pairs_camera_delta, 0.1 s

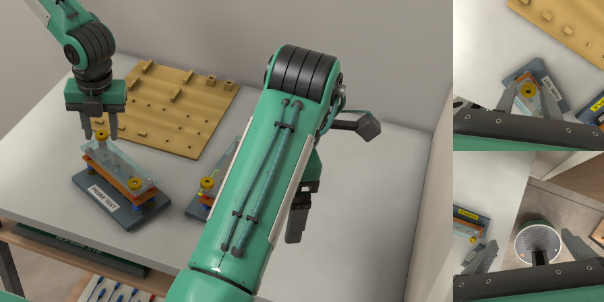R 79 70 836, -5 73 68, 15 68 -72, 110. L -253 -37 1215, -4 73 68, 100 3 3, 41. Base. Camera 917, 5 -73 -68

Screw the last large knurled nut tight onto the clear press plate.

R: position x=+0 y=+0 z=+0 | L: position x=+0 y=+0 z=+0 rotation rx=+0.8 ry=-15.2 rz=-14.3 grip=-6 | base forward=+0 left=+0 turn_left=+0.0
